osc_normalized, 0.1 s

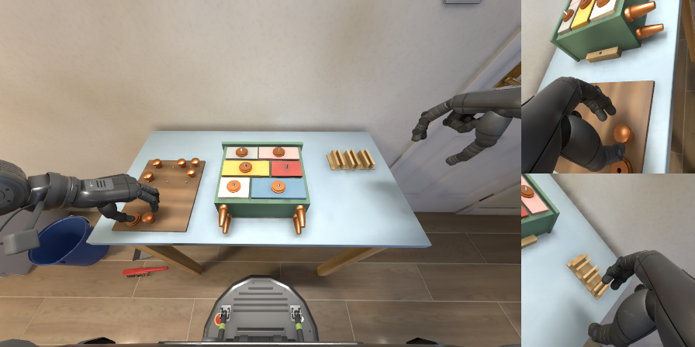R 379 -344 230, 0 0 -100, 94 33 0, 55, tips 15 12 125, 24 81 125, 6 82 125, -10 40 66, -22 39 59. L 316 298 64, 0 1 -100, -60 80 0, 38, tips 15 -20 124, 23 -73 125, 6 -73 125, -10 -40 66, -21 -39 60. Base. Head 0 46. Camera 131 0 469, 60 0 -80, 0 -100 0

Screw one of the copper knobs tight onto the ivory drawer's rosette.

[0.000, 0.000, 0.000, 0.000, 0.000, 0.000, -0.14, 0.000, 0.000, 0.000, 0.000, 0.000, 0.000, 0.000, 0.000, 0.000, 0.000, 0.000, 0.000, 0.000, 0.000, 0.000, -0.001, 0.002, -0.020, -0.006, 0.000, 0.000, 0.21, 0.000, 0.000, 0.000, 0.000, 0.000, 0.000, 0.000, 0.000, 0.000, 0.000, 0.000, 0.000, 0.000, 0.000, 0.000, 0.000, 0.000, 0.000, 0.000, 0.000]
